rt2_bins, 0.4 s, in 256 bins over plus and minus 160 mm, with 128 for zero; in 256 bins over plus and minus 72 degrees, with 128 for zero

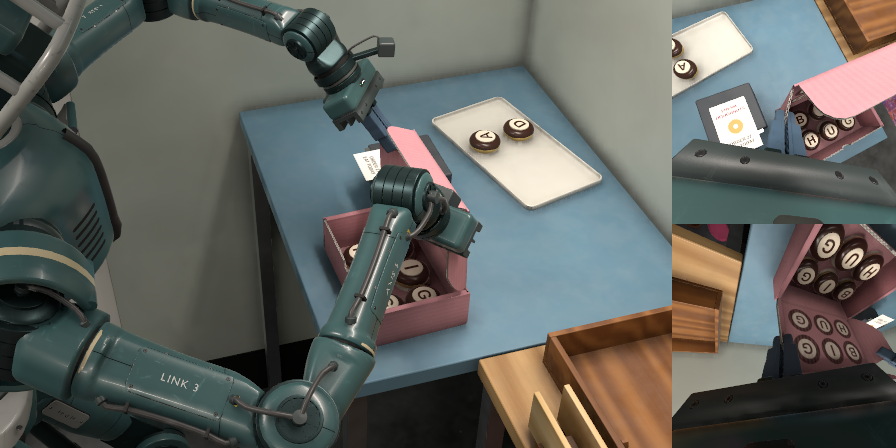R 596 -83 1001, 49 36 -80, -63 77 -4, 2. L 583 166 1000, 52 -30 -80, -54 -84 -3, 2. Base. Camera 202 -1006 1877, 19 74 -65, 97 -25 -1

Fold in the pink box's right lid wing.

0 111 140 122 137 118 82 247 113 114 123 122 116 175 247 128 128 128
